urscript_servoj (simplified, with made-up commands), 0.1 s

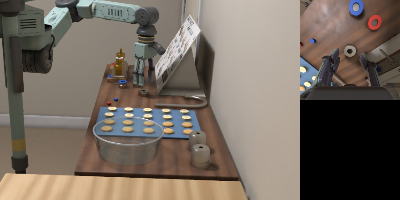R joints -47 109 81 116 69 90 4, 635 -105 66, 0 0 -100, 96 27 0, 60. Torso joints 619. Base. Camera -377 -1419 558, 59 74 -33, 79 -61 5
servoj([-0.8202, 1.9073, 1.4093, 2.0210, 1.1999, 1.5638, 0.0702])
rq_move(128)
set_torso([0.619])
set_base([0.000, 0.000, 0.0000])

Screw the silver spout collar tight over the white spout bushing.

servoj([-0.8196, 1.9037, 1.4154, 2.0244, 1.2059, 1.5592, 0.0690])
